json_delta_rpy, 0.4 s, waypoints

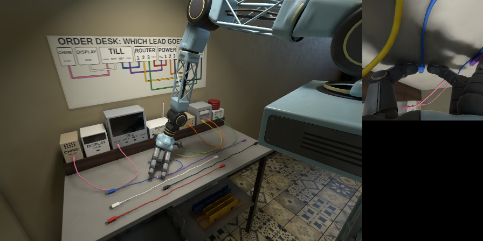R 707 147 807, 19 45 -87, -85 52 8, 19, tips 0 -22 157, 30 128 153, 0 20 160, -30 125 157. Base. Camera 67 530 1366, 68 -62 -40, -68 -73 -2

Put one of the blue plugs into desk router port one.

{"arm": {"position": {"x": 2.2, "y": -1.4, "z": -3.3}, "rotation": {"roll": -0.4, "pitch": -1.1, "yaw": 0.2}, "grip": 0.11, "thumb": {"thumb_x": 0.0, "thumb_y": 1.1, "thumb_z": 0.8}, "index": {"index_x": 0.0, "index_y": -7.9, "index_z": 7.9}, "middle": {"middle_x": 0.0, "middle_y": -2.0, "middle_z": 0.0}, "ring": {"ring_x": 0.0, "ring_y": -0.2, "ring_z": 0.2}}, "base": {"forward": 0.2, "left": 0.0, "turn_left": 0.0}}
